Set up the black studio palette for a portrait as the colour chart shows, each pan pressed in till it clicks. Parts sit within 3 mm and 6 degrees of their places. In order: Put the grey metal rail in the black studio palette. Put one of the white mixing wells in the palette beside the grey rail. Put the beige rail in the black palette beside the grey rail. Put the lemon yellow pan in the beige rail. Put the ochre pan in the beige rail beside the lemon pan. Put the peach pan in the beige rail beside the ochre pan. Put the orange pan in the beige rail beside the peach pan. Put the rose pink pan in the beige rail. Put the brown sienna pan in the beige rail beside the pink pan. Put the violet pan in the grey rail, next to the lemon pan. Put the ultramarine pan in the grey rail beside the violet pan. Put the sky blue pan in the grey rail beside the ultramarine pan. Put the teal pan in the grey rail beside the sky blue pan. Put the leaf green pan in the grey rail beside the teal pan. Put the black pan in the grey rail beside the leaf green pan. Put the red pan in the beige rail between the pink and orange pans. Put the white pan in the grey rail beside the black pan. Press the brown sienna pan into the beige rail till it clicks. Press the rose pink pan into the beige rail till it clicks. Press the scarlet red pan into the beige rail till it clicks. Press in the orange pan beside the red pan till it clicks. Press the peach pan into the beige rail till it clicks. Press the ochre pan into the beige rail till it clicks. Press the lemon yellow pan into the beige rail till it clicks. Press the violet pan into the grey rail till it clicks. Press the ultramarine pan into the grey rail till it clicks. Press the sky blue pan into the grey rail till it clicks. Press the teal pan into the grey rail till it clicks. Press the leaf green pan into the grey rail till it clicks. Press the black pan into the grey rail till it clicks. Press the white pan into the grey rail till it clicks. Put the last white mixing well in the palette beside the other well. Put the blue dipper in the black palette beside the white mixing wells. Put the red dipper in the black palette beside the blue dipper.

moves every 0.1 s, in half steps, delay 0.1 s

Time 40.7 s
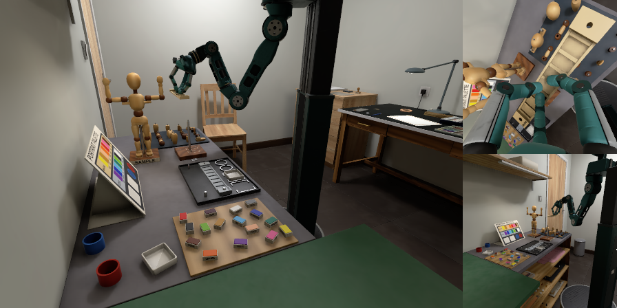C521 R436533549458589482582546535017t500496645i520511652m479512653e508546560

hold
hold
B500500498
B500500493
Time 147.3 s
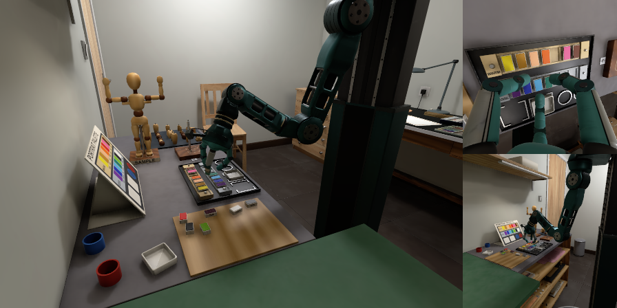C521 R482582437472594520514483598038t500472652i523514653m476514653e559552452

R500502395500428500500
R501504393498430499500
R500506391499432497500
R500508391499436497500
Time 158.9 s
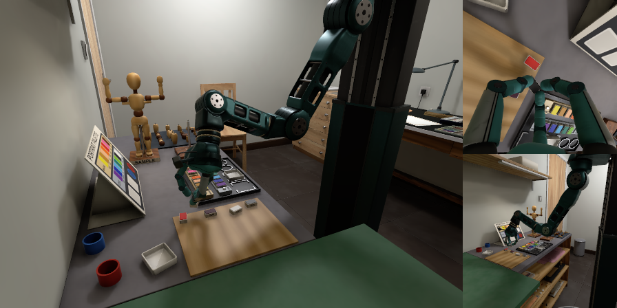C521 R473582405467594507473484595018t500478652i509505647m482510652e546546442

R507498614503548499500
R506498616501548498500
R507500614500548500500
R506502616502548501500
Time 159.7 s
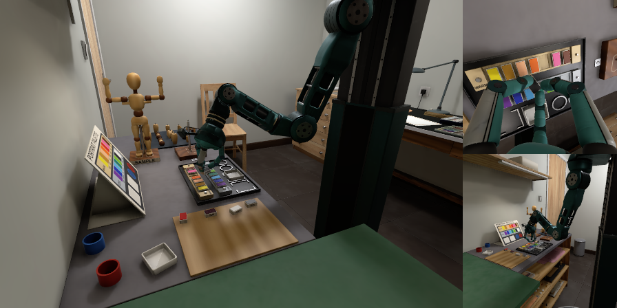C521 R476583450478594525536484592018t500478652i509505647m482510652e556551455

R503516573501542498500
R502520540501526498500
R500522515502514501500
R501518503
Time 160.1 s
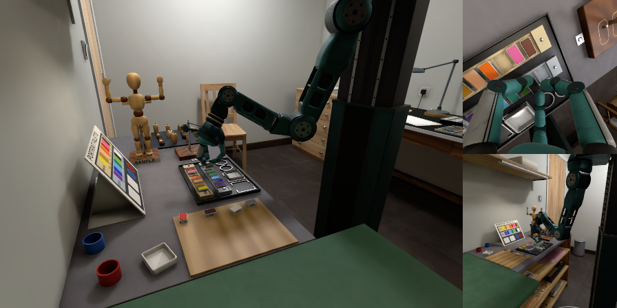C521 R477586466487594531561483578018t500478652i509505647m482510652e558552458

hold
hold
hold
hold
R500502500500502500500
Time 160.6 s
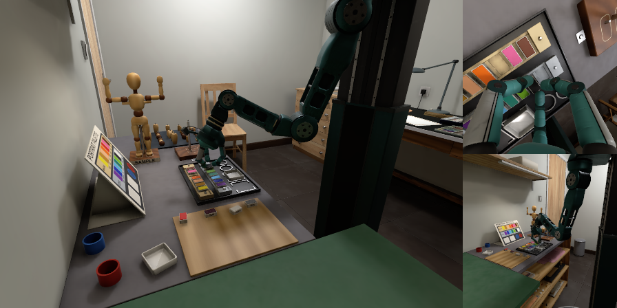C521 R477588466487594532562483577018t500478652i509505647m482510652e558552457

R500504500500504500500
R500506500
R500508500
R502510501
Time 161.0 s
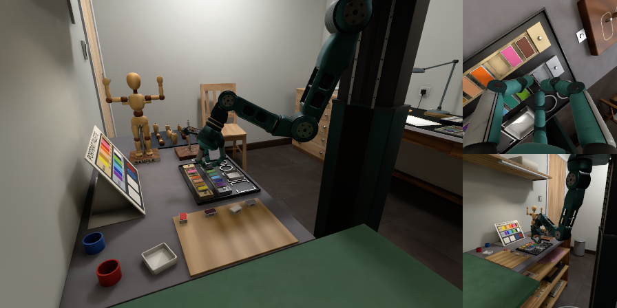C521 R477589466487594532563483576018t500478652i509505647m482510652e558552457

R500508500i501500500
Rt500505498i504502502m506497497
R500498500t500499499i510506504m499500499
Rt500495500i513508505m494503501
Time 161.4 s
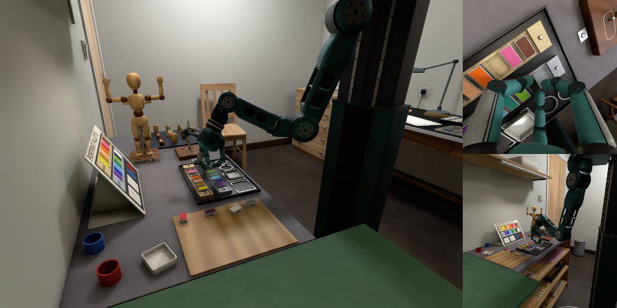C521 R477590466487594532563483576020t500478652i511506648m482510652e559552457

R500496500t500495500i511506503m493504501
R500496500
R500496500m498501500
hold
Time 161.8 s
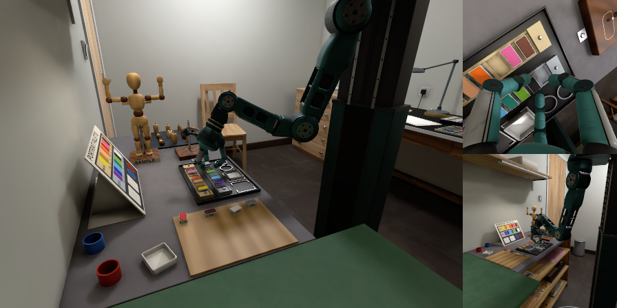C521 R477589466487594532563483576038t500473652i523513652m476514652e558552457

R500498500
hold
hold
R500484500500498500500
R500468496500492500500
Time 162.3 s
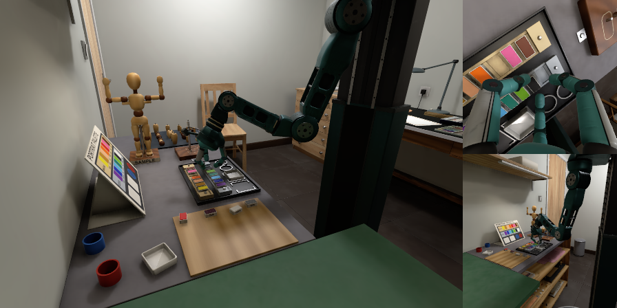C521 R477588466487594532563483576038t500472652i523513652m476514652e558552457

R498464480500476500500
R496474459500460500500
R490482432500446500500
R486488411500436500500
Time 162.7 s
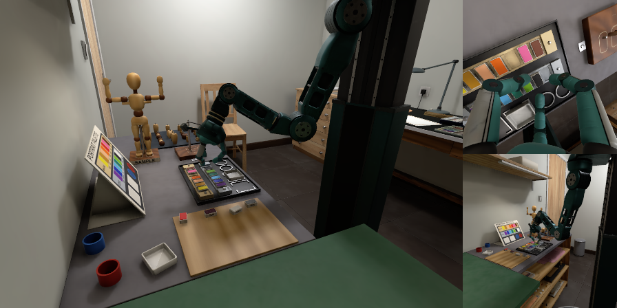C521 R476582458479594528542483589038t500472652i523513652m476514652e556551457

R486494398501432498500
R486500391499432497500
R483502390498436499500
R484504391498438499500
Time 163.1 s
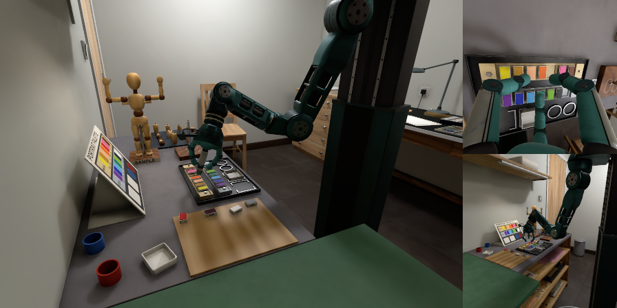C521 R472582437469594516497482598038t500472652i523513652m476514652e550549452

R484506391498442499500
R484506391498446499500
R483508390500448500500
R484508392500452500500
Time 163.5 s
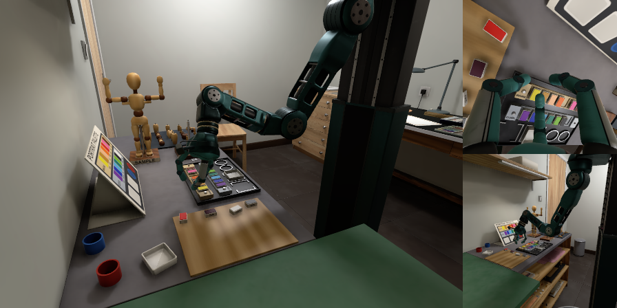C521 R469583414466594503459483589038t500472652i523513652m476514652e542545445

R484508397498458499500
R484508406498466499500
R489506425500476500500
R494504449499486502500
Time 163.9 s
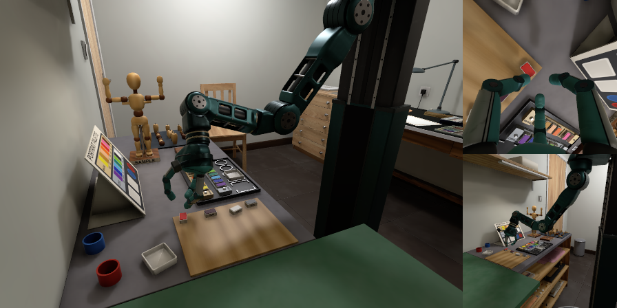C521 R466585394467594494438483576038t500472652i523513652m476514652e534538436

R498502475497492501500
R499500493
hold
hold
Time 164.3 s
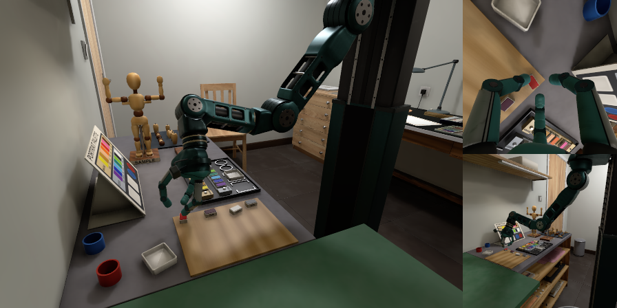C521 R465585391467594492435483574038t500472652i523513652m476514652e533537435

hold
hold
R497518501500502500500
R497534501500504500500t500502500i498499500m502499500
R497534501t500505500i496498500m504498500
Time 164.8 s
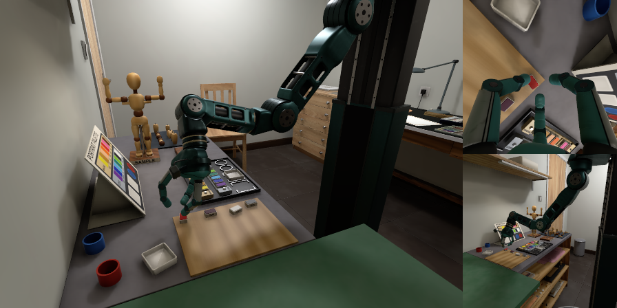C521 R465586391467594492436483575038t500472652i523513652m476514652e533537435

R500520500
R500508500t500504500i496498500m504498500
Rt500504500i496498500m504498500
Rt500504500i496498500m504498500
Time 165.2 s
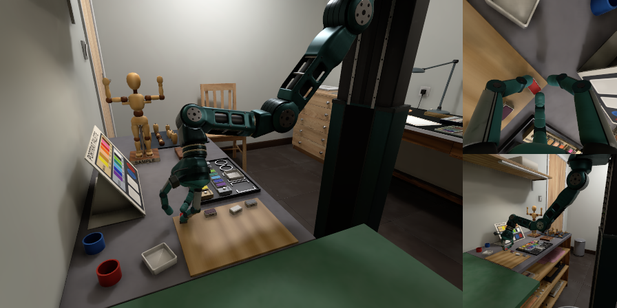C521 R465591391467594493437483575029t500477652i520511652m480511652e533537435

Rt500502499i497498499m503498499
Rt500504498i494497497m507496496
Rt500507496i492495495m510494494
hold
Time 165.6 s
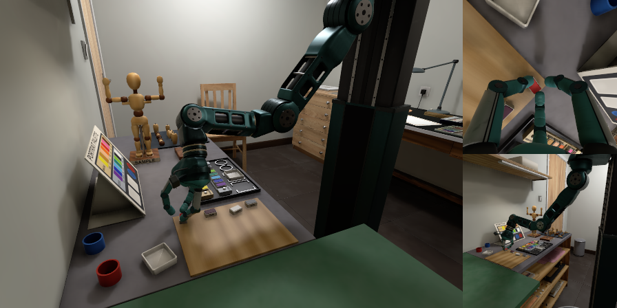C521 R465591391467594493437483575022t500479652i514508650m481511652e533537435

hold
Ri499500500
hold
R500498500500502500500
R500484500500504500500
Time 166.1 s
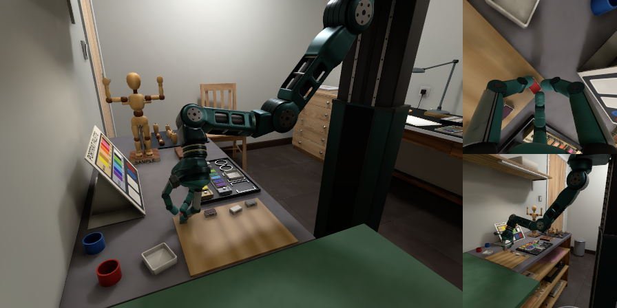C521 R465591391467594493437483576019t500479652i509505648m482511652e534537435

R500468504500508500500
R500462526500524500500
R500468555500542500500
R500478585500556500500
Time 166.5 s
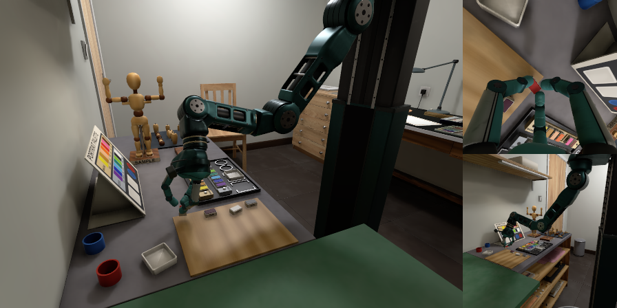C521 R465585396466594498450483585019t500478652i509505648m482511652e536539437

R499484607500564500500
R500490616500568500500
R499492617500568500500
R499498617500566500500
